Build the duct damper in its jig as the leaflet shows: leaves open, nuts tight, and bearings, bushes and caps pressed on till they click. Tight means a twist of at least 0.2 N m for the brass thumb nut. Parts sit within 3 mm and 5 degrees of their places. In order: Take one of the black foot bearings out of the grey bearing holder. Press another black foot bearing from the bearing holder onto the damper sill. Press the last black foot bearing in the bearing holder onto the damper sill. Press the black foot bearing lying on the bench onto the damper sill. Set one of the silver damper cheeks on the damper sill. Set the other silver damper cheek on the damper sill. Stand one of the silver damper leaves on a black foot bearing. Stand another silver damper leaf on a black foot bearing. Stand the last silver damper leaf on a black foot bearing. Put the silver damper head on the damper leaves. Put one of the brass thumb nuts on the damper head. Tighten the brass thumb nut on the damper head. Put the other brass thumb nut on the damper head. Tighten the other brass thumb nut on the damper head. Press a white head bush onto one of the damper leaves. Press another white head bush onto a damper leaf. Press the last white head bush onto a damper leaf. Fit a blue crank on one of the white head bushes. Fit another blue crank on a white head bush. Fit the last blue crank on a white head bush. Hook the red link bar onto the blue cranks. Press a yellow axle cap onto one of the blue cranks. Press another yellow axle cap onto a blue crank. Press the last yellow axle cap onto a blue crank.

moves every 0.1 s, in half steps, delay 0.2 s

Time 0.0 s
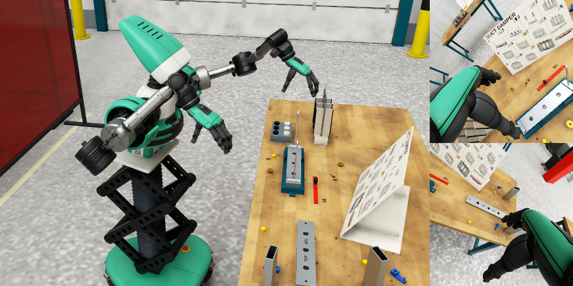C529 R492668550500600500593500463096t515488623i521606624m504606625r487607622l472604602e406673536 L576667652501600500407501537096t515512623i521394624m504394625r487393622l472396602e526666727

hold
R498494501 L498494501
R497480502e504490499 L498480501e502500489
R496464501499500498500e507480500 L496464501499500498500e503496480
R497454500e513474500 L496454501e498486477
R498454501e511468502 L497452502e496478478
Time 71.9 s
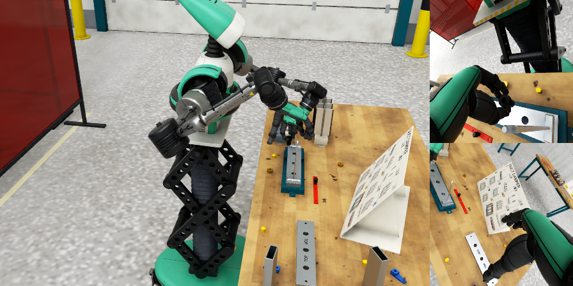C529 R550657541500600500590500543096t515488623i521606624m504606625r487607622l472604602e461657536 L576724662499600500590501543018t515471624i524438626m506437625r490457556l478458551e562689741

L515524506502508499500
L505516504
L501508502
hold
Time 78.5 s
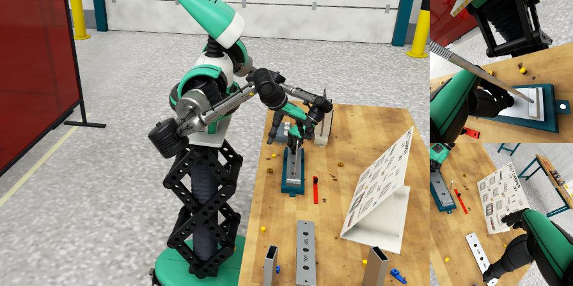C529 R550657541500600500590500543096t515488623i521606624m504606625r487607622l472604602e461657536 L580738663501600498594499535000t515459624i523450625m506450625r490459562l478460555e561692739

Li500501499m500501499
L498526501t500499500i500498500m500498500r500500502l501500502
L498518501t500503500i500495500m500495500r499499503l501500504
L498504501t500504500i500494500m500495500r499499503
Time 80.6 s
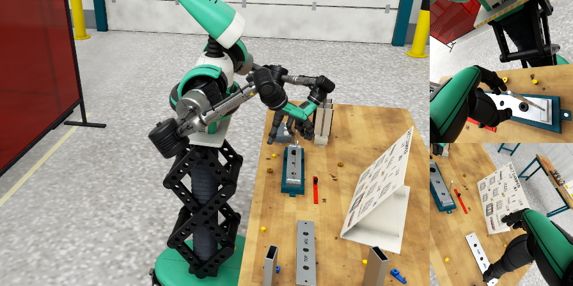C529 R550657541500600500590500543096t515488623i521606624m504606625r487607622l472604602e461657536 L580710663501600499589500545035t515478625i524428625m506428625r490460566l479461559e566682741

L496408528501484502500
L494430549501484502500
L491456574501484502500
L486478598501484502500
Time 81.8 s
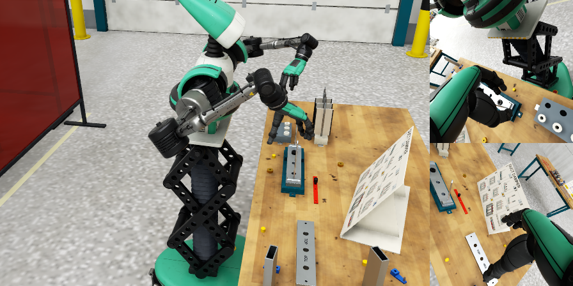C529 R550657541500600500590500543096t515488623i521606624m504606625r487607622l472604602e461657536 L573692713501600500566500575036t515479625i524428625m506428625r490460566l479461559e531658782

L492600566500484500500e448450514
L491600564500484500500e460458507
L491598562502484499500
L491598557502486499500
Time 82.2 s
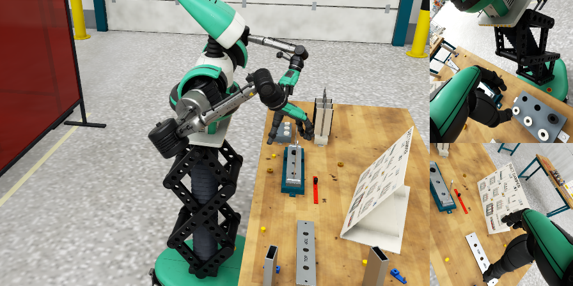C529 R550657541500600500590500543096t515488623i521606624m504606625r487607622l472604602e461657536 L572710725500600500558500581036t515479625i524428625m506428625r490460566l479461559e519647785

L493588548502488499500
L495576536500490500500
L498556521
L499536508
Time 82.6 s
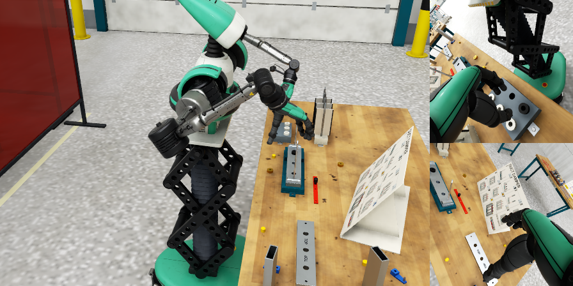C529 R550657541500600500590500543096t515488623i521606624m504606625r487607622l472604602e461657536 L570730737500600500550500587036t515479625i524428625m506428625r490460566l479461559e518646786

L498518501502500499500
hold
L500500500
hold
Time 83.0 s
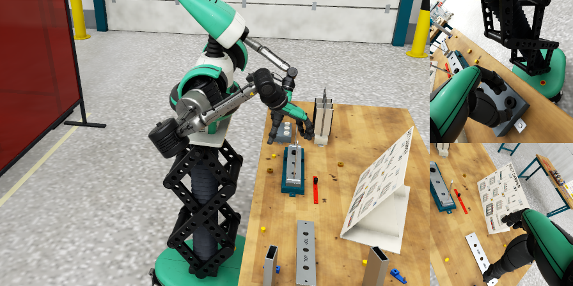C529 R550657541500600500590500543096t515488623i521606624m504606625r487607622l472604602e461657536 L570737739500600500548500588036t515479625i524428625m506428625r490460566l479461559e519648786

hold
L500504500
L500510500
L500518500
L498522501
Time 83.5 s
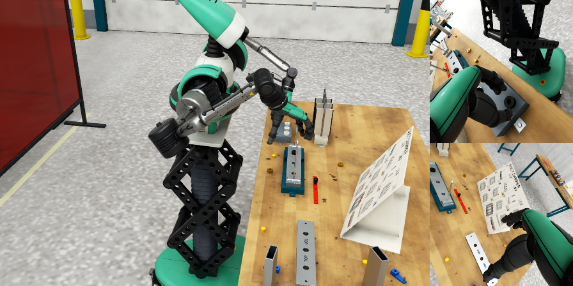C529 R550657541500600500590500543096t515488623i521606624m504606625r487607622l472604602e461657536 L570738739500600500548500588036t515479625i524428625m506428625r490460566l479461559e519649786

L498520501
L500512500
L502506499
hold
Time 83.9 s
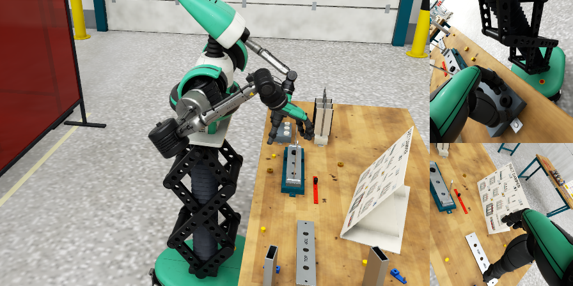C529 R550657541500600500590500543096t515488623i521606624m504606625r487607622l472604602e461657536 L570742739500600500548500587036t515479625i524428625m506428625r490460566l479461559e521651785

hold
Lt500496500i500503500m500502500
Lt500494500i500505500m500505500
Lt500494500i500505500
L500500500t500493500i500505500m500505500
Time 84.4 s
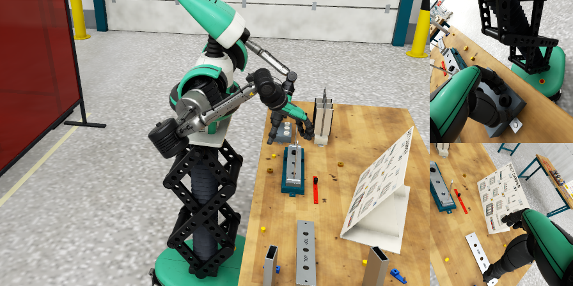C529 R550657541500600500590500543096t515488623i521606624m504606625r487607622l472604602e461657536 L570743739500600501548499588034t515478625i524430625m506429625r490460566l479461559e521651785

Lt500493499i500505500m500505500
Lt500493499i500505500m500505500
Lt500494499i500506500m500505500
Lt500498500i500501500m500501500
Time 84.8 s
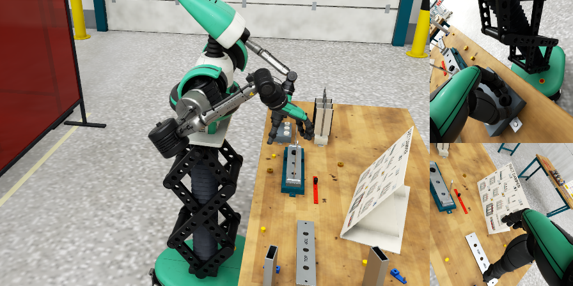C529 R550657541500600500590500543096t515488623i521606624m504606625r487607622l472604602e461657536 L570742739500600501548499588022t515472625i524436626m506436625r490460566l479461559e521651785

Lt501493498i499502499m500502499r500500499l500500499
Lt501488497i499504498m500503498r500500497l500500497
Lt501487497i499505498m500504498
Lt501488497i499507498m500506498r500500497l501499497
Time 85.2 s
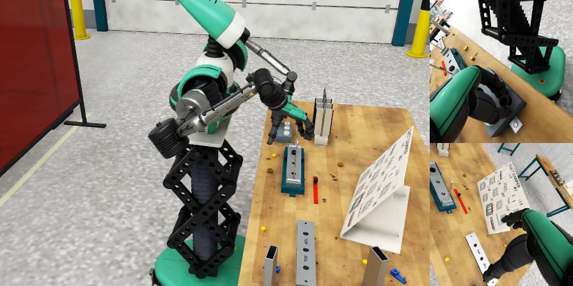C529 R550657541500600500590500543096t515488623i521606624m504606625r487607622l472604602e461657536 L570743739500600501548499588020t515471625i524437626m506437625r490460565l479461559e521651785

Lr500500497
Ll501499498
Lr500500497l500500498
hold
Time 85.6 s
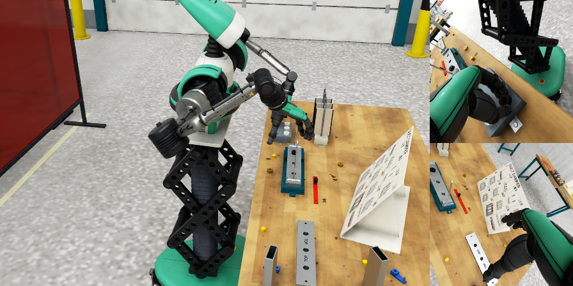C529 R550657541500600500590500543096t515488623i521606624m504606625r487607622l472604602e461657536 L570743739500600501548499588019t515471624i524437625m506437625r490460561l479460555e521651785

Lr500499497l500500498
hold
hold
Lr500499499l500499499
hold
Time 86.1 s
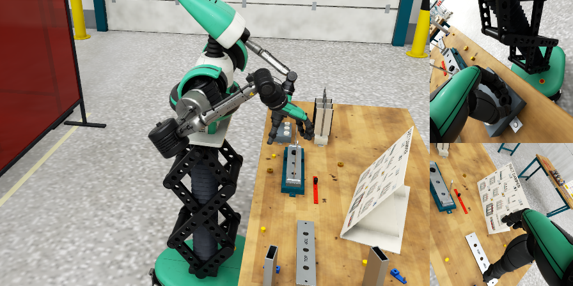C529 R550657541500600500590500543096t515488623i521606624m504606625r487607622l472604602e461657536 L570743739500600501548499588019t515471624i524437625m506437625r490459557l478459552e521651785

hold
L500492500r499499499
L500484500
L500468500
L500454500
L500436500500496500500
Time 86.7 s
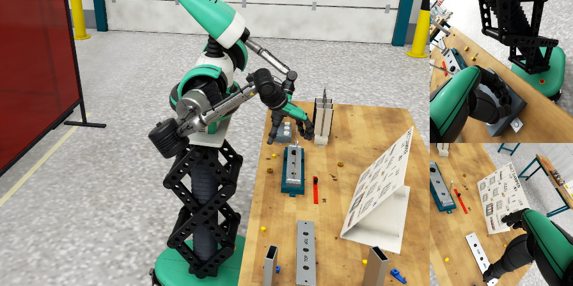C529 R550657541500600500590500543096t515488623i521606624m504606625r487607622l472604602e461657536 L570739739500600500548500588019t515471624i524437625m506437625r490458556l478459551e520649786

L500420500500492500500
L500408500498484501500
L502404496498478501500
L509408486501470502500
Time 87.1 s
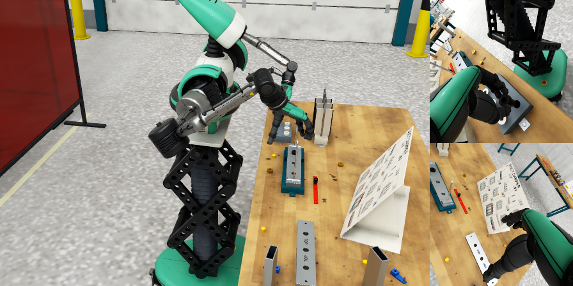C529 R550657541500600500590500543096t515488623i521606624m504606625r487607622l472604602e461657536 L570725739500600501545499589019t515471624i524437625m506437625r490458556l478459551e514640785

L517418470501464502500
L529442448498460501500
L539464428498460501500
L547482412500462500500
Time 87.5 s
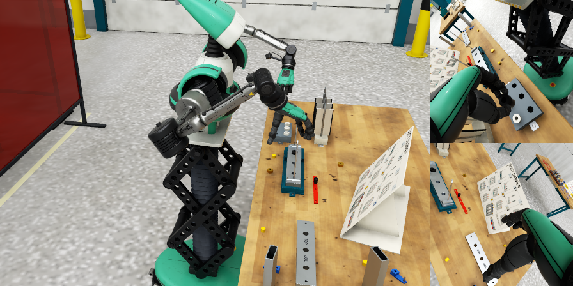C529 R550657541500600500590500543096t515488623i521606624m504606625r487607622l472604602e461657536 L572707734500600501522499597019t515471624i524437625m506437625r490458556l478459551e508633784

L553494400500462500500
L556500395500462500500
L555502393499460498500
L555502393499460498500
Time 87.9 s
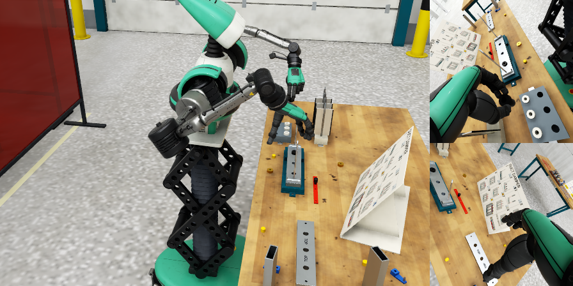C529 R550657541500600500590500543096t515488623i521606624m504606625r487607622l472604602e461657536 L583703715499600501494499600019t515471624i524437625m506437625r490458556l478459551e519645785

L552500393500460497500
L541500394500460497500
L525500394500462497500
L501500394500462497500
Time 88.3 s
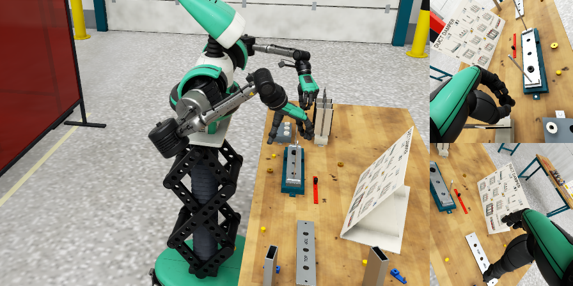C529 R550657541500600500590500543096t515488623i521606624m504606625r487607622l472604602e461657536 L594703693499600500465500594019t515471624i524437625m506437625r490458556l478459551e536670778

L478500394500462497500
L457500397500460497500
L446502398502460499500
L443504401502462499500
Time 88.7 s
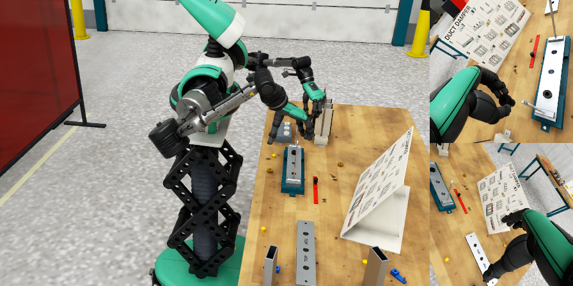C529 R550657541500600500590500543096t515488623i521606624m504606625r487607622l472604602e461657536 L593704671499600499440500580019t515471624i524437625m506437625r490458556l478459551e550682763

L445512407502462499500
L455530424502460499500
L467550442500462497500
L479572466500464497500e495534456
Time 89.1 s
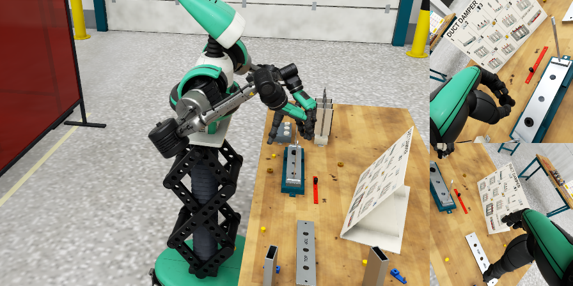C529 R550657541500600500590500543096t515488623i521606624m504606625r487607622l472604602e461657536 L581706650499600500420500560019t515471624i524437625m506437625r490458556l478459551e560692742

L488588484500468500500e483532480
L495586496500476500500
L497572500500484500500
L500548500500492500500
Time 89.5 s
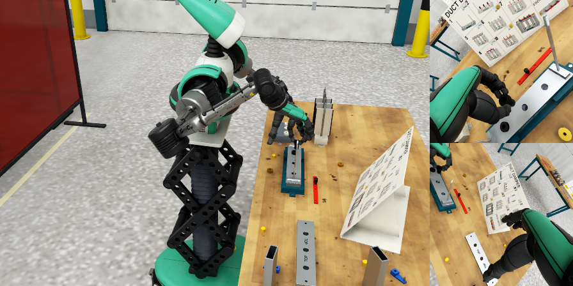C529 R550657541500600500590500543096t515488623i521606624m504606625r487607622l472604602e461657536 L578722644500600500407500537019t515471624i524437625m506437625r490458556l478459551e557699735

L500528500
L498512501
hold
hold
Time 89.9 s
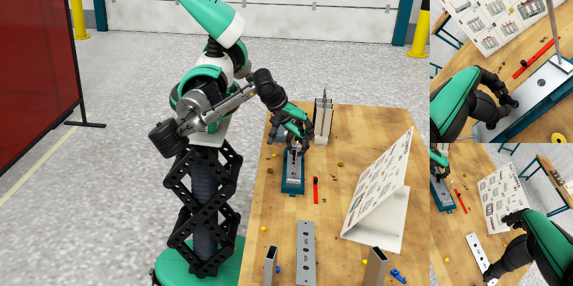C529 R550657541500600500590500543096t515488623i521606624m504606625r487607622l472604602e461657536 L578731644500600500405500532019t515471624i524437625m506437625r490458556l478459551e555701736

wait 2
L500502500
L500506500499500498500
L500508500
L500508500
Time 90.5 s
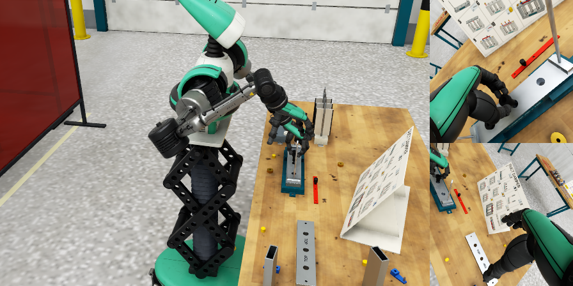C529 R550657541500600500590500543096t515488623i521606624m504606625r487607622l472604602e461657536 L578732644500600500405500533019t515471624i524437625m506437625r490458556l478459551e555701736

L500506500
L500506500
L500506500
L500506500
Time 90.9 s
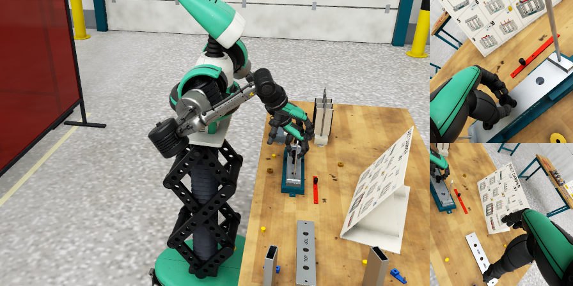C529 R550657541500600500590500543096t515488623i521606624m504606625r487607622l472604602e461657536 L578733644501600499405501533019t515471624i524437625m506437625r490458556l478459551e554702737

L500506500
L500508500
L500510500
L500510500
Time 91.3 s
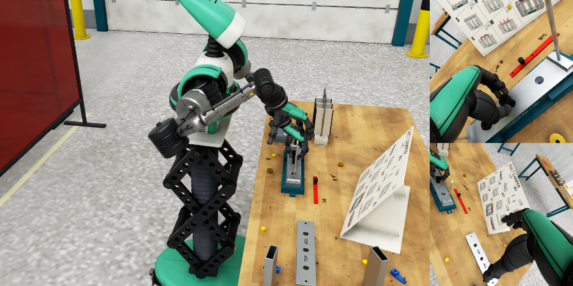C529 R550657541500600500590500543096t515488623i521606624m504606625r487607622l472604602e461657536 L578735644501600499405501533018t515471624i524438625m506437625r490458556l478459551e554702737

L500510500
L500510500
L500510500
L500510500
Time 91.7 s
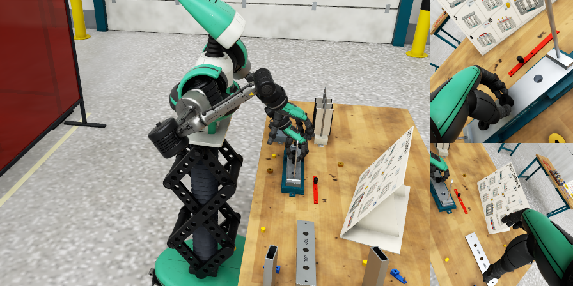C529 R550657541500600500590500543096t515488623i521606624m504606625r487607622l472604602e461657536 L578737644501600499405501533018t515471624i524438625m506437625r490458556l478459551e553703737

L500510500
L500508500
L500506500
hold
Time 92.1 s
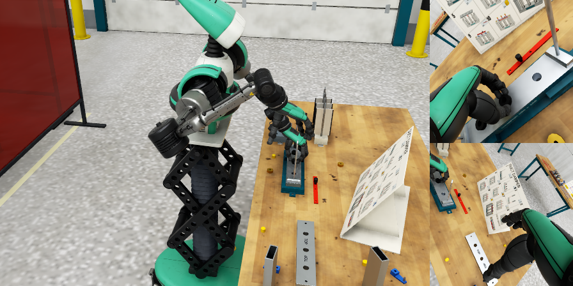C529 R550657541500600500590500543096t515488623i521606624m504606625r487607622l472604602e461657536 L577739644501600499405501533018t515471624i524438625m506437625r490458556l478459551e552703737

hold
hold
Lt500494499i500503500m500503499
Lt501500500i500501500m500501500
Lt500501500i500499500m500499500
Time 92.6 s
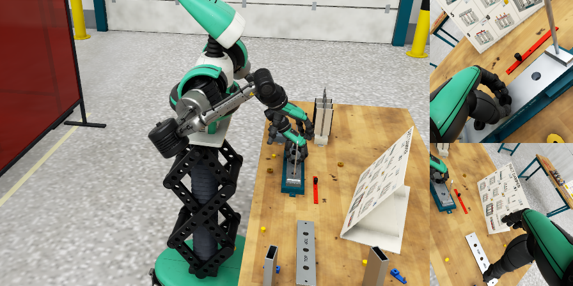C529 R550657541500600500590500543096t515488623i521606624m504606625r487607622l472604602e461657536 L577740644501600499405501533019t515471624i524438625m506437625r490458556l478459551e552703737

Lt500501500i500498500m500498500
Lt500501500i500497500m500497500
Lt500502500i500497500m500497500
Lt500504500i500495500m500495500r500500503l500501502
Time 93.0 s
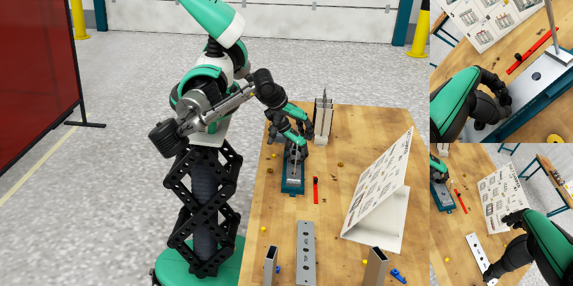C529 R550657541500600500590500543096t515488623i521606624m504606625r487607622l472604602e461657536 L578740644501600499405501533023t515473625i524435626m506435625r490458556l478459551e552703737

Lt500503500r500501504l501503503
Lr501503504l501502505
Lr500501505
Lr500500504l500500503
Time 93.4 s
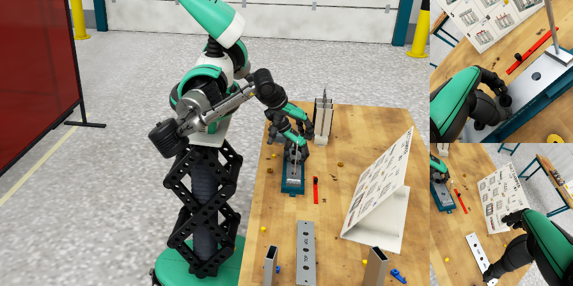C529 R550657541500600500590500543096t515488623i521606624m504606625r487607622l472604602e461657536 L578740644501600499405501533031t515476625i524431626m506430625r490459560l479461555e552703737

Lr500499503
Lr500500502l500500502
Lr500500502
L500498500l500500502
L500494500
L500488500t500493500i500507500m500505500
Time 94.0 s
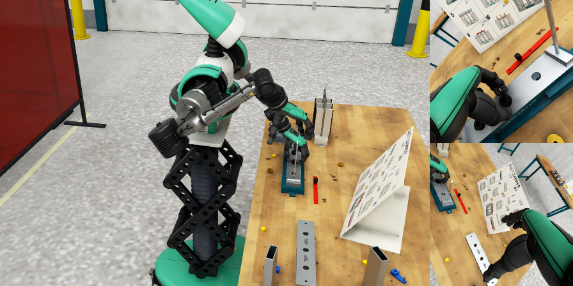C529 R550657541500600500590500543096t515488623i521606624m504606625r487607622l472604602e461657536 L578740644501600499405501533032t515477625i524430626m506430626r490459565l478461559e552703737

L500484500
L500486500502500499500t500493500i500507500m500506500
L500492500t500494500i500507500m500506500
L498496501t500494500i500507500m500506500
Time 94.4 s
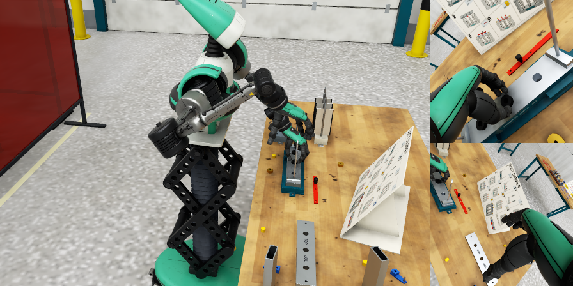C529 R550657541500600500590500543096t515488623i521606624m504606625r487607622l472604602e461657536 L578737644501600500405501533019t515470625i524437626m506435626r490459566l478461560e553703737

Lt500494499i500508499m500506499
Lt500494499i499508499m500506499
Lt500495500m500505500
Li500503500m500504500
